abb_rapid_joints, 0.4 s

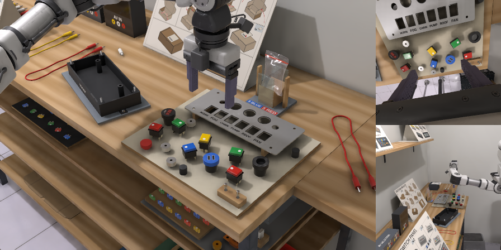R joints -17 101 78 104 76 99 93, 628 -279 175, -1 1 -100, -3 -100 -1, 89. Torso joints 633. Base. Camera -36 -823 736, 59 54 -60, 66 -75 -4
MoveAbsJ [-17.4,100.7,78.4,103.7,76.0,99.2,93.2], vmax, fine, tool0;
g_MoveTo 89.0;
Set_torso [633.0];
Set_base [0.0,0.0,0.0];

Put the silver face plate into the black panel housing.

MoveAbsJ [-15.4,95.5,85.5,89.5,84.4,95.1,107.6], vmax, fine, tool0;
